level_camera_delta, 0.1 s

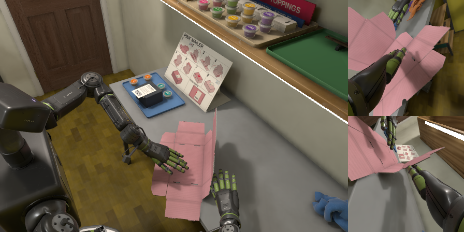R 202 914 518, 36 78 52, -24 -46 86, 29, tips 48 105 77, 30 144 95, 4 154 102, -17 145 98, -40 123 85. L -44 947 685, 18 98 5, -94 15 31, 29, tips 56 -104 74, 27 -143 97, 5 -153 102, -17 -140 104, -39 -120 88. Base. Camera 1775, 0 68 73, 100 0 0

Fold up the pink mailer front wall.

R449516483499511513499t504500498i497500501r500500500l500500500 L503484520504524503499i500500500m500500500r500495494l500500499 B500500500
